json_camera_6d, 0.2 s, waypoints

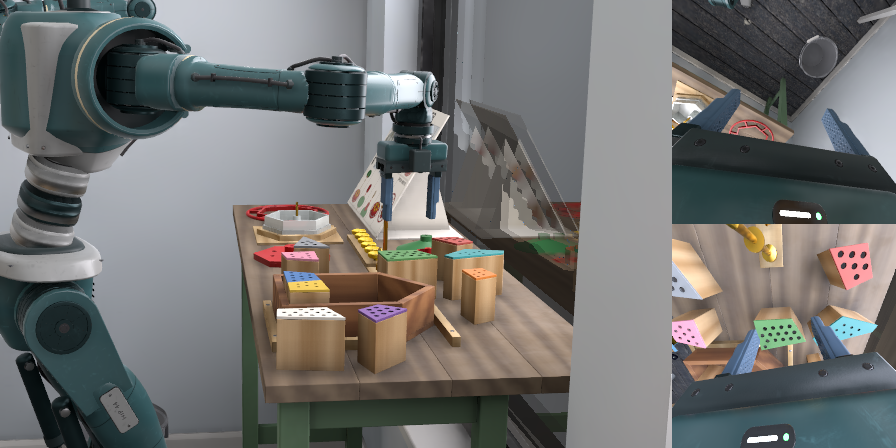R 125 -20 1740, -3 97 23, 95 -4 32, 70. L -430 -264 2274, -1 98 20, -50 -18 85, 110. Base. Camera 1305, 1 -98 -20
{"right": {"position": [0.125, -0.020, 1.740], "rotation": [-0.318, -0.227, 0.920, 0.948, -0.045, 0.317], "gripper": 0.070}, "left": {"position": [-0.430, -0.264, 2.274], "rotation": [-0.867, 0.088, -0.491, -0.499, -0.180, 0.848], "gripper": 0.110}, "base": [0.000, 0.000, 0.000]}

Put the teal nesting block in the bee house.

{"right": {"position": [0.153, -0.019, 1.737], "rotation": [0.050, -0.224, 0.973, 0.999, 0.031, -0.044], "gripper": 0.070}, "left": {"position": [-0.430, -0.264, 2.274], "rotation": [-0.867, 0.087, -0.491, -0.499, -0.179, 0.848], "gripper": 0.110}, "base": [0.000, 0.000, 0.000]}
